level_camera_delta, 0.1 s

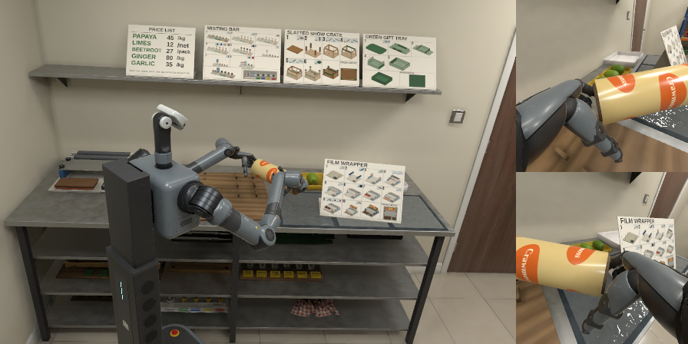R 233 968 1829, -24 85 47, 78 -12 62, 66, tips 17 -13 122, 28 96 126, 6 44 75, -13 40 67. L 25 968 2028, 46 85 -26, -61 9 -78, 72, tips 17 13 122, 29 -107 123, 6 -44 75, -13 -40 67. Base. Camera 1131, 2 43 90, 100 -6 0

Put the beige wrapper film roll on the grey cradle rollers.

R498496501501499499501t500501500i500501500m500500500r500500500 L501497497501501500501t500500500i501495498m500500500r500500500 B500500493
